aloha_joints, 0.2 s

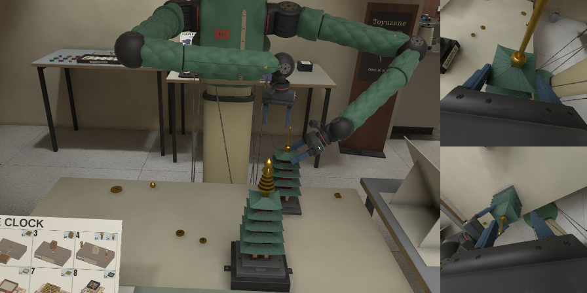R joints 85 13 -96 112 83 -85 114, 567 176 387, 0 0 -100, -25 -97 0, 68. L joints 68 73 -105 119 130 -33 -87, 535 257 237, -2 -81 -58, -100 3 0, 92. Torso joints 841. Base. Camera 1816 -12 889, -90 -1 -44, -2 100 3
[1.181, 1.277, -1.830, 2.080, 2.266, -0.580, -1.513, 0.84, 1.491, 0.224, -1.671, 1.955, 1.444, -1.487, 1.996, 0.62, 0.841, 0.000, 0.000, 0.000]

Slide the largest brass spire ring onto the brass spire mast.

[1.178, 1.276, -1.830, 2.077, 2.271, -0.581, -1.518, 0.79, 1.482, 0.327, -1.691, 1.974, 1.426, -1.463, 1.820, 0.62, 0.842, 0.000, 0.000, 0.000]
